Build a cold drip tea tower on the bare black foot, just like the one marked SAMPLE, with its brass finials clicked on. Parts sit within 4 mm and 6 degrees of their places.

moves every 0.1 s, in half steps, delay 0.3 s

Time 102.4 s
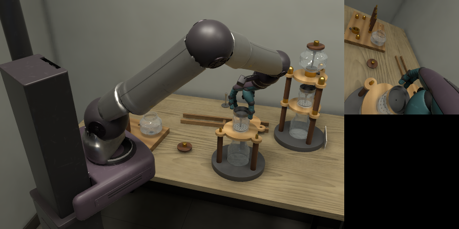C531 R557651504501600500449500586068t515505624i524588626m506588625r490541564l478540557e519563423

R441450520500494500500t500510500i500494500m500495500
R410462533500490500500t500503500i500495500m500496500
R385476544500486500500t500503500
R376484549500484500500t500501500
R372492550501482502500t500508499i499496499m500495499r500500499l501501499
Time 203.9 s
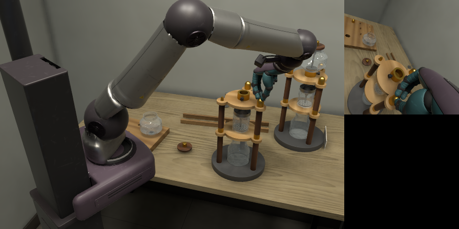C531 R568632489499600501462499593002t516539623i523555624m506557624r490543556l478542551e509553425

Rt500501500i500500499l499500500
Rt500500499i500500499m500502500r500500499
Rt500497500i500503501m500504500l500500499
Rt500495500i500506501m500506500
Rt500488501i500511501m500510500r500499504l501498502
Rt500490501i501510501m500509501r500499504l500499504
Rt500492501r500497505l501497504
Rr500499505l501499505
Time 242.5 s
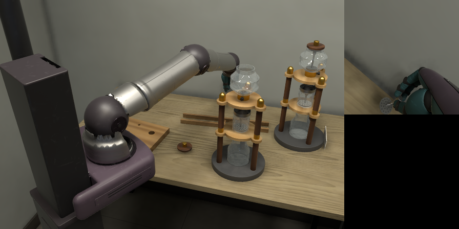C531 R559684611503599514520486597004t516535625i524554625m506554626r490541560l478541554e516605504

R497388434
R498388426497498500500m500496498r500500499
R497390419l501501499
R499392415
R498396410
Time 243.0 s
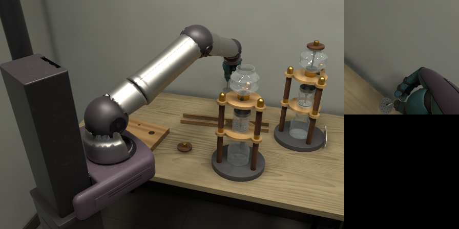C531 R559662599503599514519486597004t515535624i523554625m506554626r490542558l478541553e517583493

R497398409
R497400409498498501500
R498400408
R499402405
R497404403498498501500
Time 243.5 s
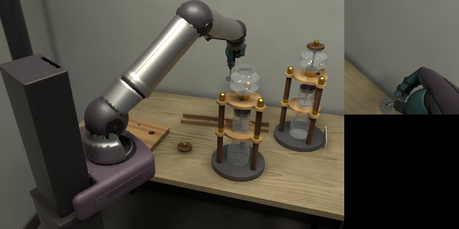C531 R559642582503599513519486597004t515535624i523554625m506554626r490542558l479542552e514563475

R496406402
R498408400
R498408400497498500500
R496410399
R498410398
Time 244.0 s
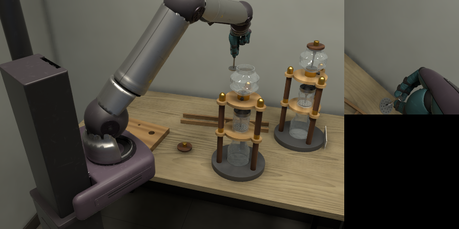C531 R558621561503599513518487598004t515535624i523554625m506554626r490542558l479542552e506549457

R498414395498498501500
R498414395
R497418393
R497420390
R497422388498498501500t498508497m500496499r499501499
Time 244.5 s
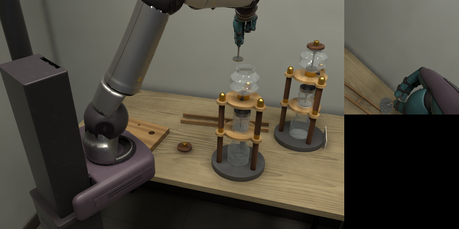C531 R558601537503599512517488598004t515535624i523554625m506554626r490542558l479542552e493540444

R498428385
R498438385
R498460392
R498486408
R500516438
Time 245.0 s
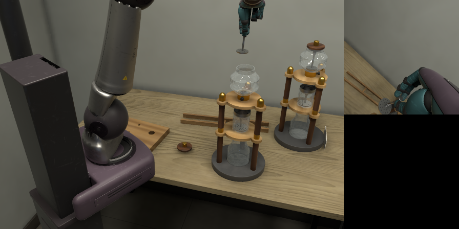C531 R557587515503599511516488598004t514536624i523554625m506555626r490543557l479542552e479535436

R500536466t500507498m500495497
R500544487
R499540496
R497526497
hold
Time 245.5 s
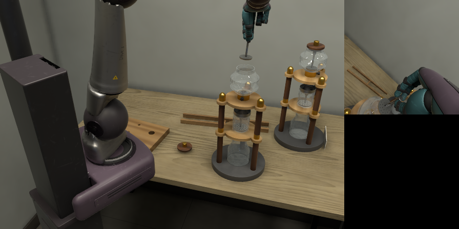C531 R557591503503599511516489598004t514536624i523554625m506555626r490543557l479542552e474534435

hold
R499500498
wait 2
R497506500502500496500
R497514500503500495500
R497520500
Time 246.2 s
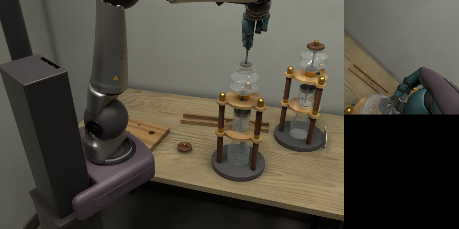C531 R557593503503599511516489598004t514536624i523554625m506555626r490543557l479542552e474534435

R499522498
R499524498
R499530498t501507498m500495498e508504491
R497538497e511504488
R499546498
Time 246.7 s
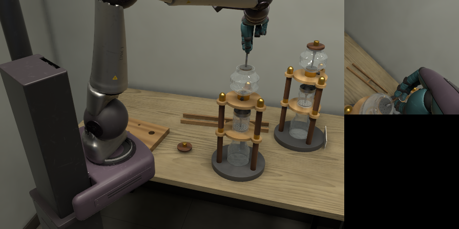C531 R557598503505599512516487598004t514536624i523554625m506555626r490543557l479542552e474534434

R499550498
R499550498
R499546498
R499540498
R499524498
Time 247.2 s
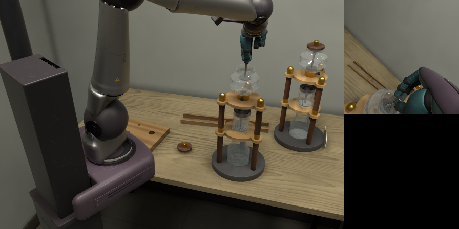C531 R557607503505599512516487598004t515536624i523554625m507554626r490543557l479542552e477535432

hold
hold
hold
hold
hold
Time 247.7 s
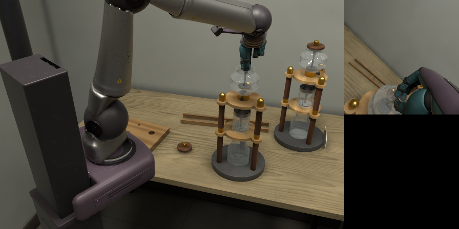C531 R557613503505599512516487598004t515536624i523554625m507554626r490543557l479542552e479536431

R497500500
hold
hold
R497498500
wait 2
Rt500504499i500499500m500497499
Rt499500500i500499500m500499500
Rt500498500i500502500m500502500
Rt500496500i500504500m500504500
hold
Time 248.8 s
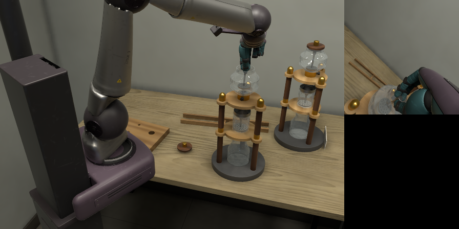C531 R557613503505599512516487598005t515535624i524555626m507555626r490543557l479542552e479536432

hold
Rm500502500
Rt500497500m500502500
R499490498m500503500
R499472498t500496500
R499458498
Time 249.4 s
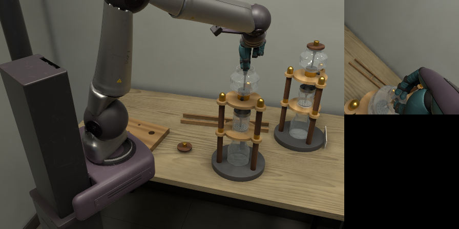C531 R557613503505599512516487598010t515533624i524559626m507558626r490543557l479542552e479536432

R499454498t500501501i500502500m500502500r500500502l500499502
R499464498t500503501
R499478498r500497504l501498503
Rt500502500m500499500r500499503l500499503
Rl500500502
